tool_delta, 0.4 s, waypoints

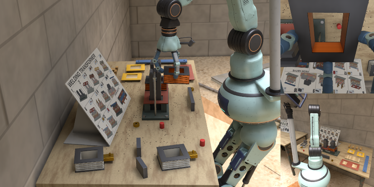R 93 563 1396, -2 100 -1, -56 -2 -83, 79, tips 0 -58 147, 50 32 147, -22 14 143. Base. Camera 802, -2 43 90, 100 4 0

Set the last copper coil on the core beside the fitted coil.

R424469451500501500485t500532495i467463489m512495495 B500500500
